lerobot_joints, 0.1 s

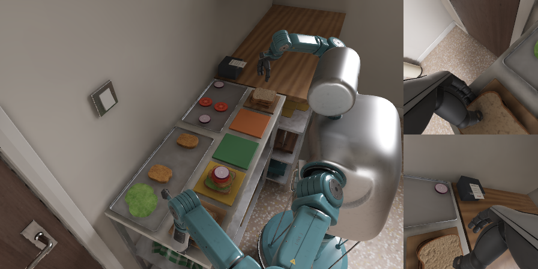R joints 121 80 -84 125 -103 107 -89, 442 -397 138, -7 16 -98, 62 -77 -17, 65, tips 15 7 124, 21 87 125, 4 87 126. L joints 143 86 -126 113 89 -94 115, 426 429 37, -1 -53 -85, -1 -85 53, 23, tips 15 -28 124, 21 -66 125, 4 -66 125. Torso joints 194. Base. Camera 198 718 864, 34 -62 -71, -90 -44 -4
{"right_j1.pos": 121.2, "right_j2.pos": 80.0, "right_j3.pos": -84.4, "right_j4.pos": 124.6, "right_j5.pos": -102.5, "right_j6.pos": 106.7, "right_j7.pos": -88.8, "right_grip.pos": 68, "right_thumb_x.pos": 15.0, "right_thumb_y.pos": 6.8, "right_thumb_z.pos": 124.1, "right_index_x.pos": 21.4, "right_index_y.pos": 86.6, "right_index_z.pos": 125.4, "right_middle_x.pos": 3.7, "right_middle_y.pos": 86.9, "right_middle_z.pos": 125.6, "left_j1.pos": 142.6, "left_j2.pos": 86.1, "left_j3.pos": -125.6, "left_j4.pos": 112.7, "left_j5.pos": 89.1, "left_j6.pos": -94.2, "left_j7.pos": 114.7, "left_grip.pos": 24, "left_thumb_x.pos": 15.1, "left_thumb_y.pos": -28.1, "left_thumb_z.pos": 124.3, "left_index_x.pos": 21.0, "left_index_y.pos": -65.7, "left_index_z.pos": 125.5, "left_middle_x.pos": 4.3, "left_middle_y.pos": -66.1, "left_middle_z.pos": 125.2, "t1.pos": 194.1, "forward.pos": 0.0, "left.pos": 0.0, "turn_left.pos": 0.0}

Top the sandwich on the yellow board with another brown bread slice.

{"right_j1.pos": 121.2, "right_j2.pos": 80.0, "right_j3.pos": -84.5, "right_j4.pos": 124.6, "right_j5.pos": -102.5, "right_j6.pos": 106.6, "right_j7.pos": -88.9, "right_grip.pos": 68, "right_thumb_x.pos": 15.0, "right_thumb_y.pos": 6.6, "right_thumb_z.pos": 124.1, "right_index_x.pos": 21.4, "right_index_y.pos": 86.2, "right_index_z.pos": 125.3, "right_middle_x.pos": 3.8, "right_middle_y.pos": 87.1, "right_middle_z.pos": 125.6, "left_j1.pos": 141.5, "left_j2.pos": 87.6, "left_j3.pos": -124.9, "left_j4.pos": 108.4, "left_j5.pos": 95.2, "left_j6.pos": -91.8, "left_j7.pos": 109.7, "left_grip.pos": 19, "left_thumb_x.pos": 15.1, "left_thumb_y.pos": -32.6, "left_thumb_z.pos": 124.3, "left_index_x.pos": 21.0, "left_index_y.pos": -62.0, "left_index_z.pos": 125.0, "left_middle_x.pos": 4.3, "left_middle_y.pos": -64.3, "left_middle_z.pos": 125.3, "t1.pos": 194.1, "forward.pos": 0.0, "left.pos": 0.0, "turn_left.pos": 0.0}
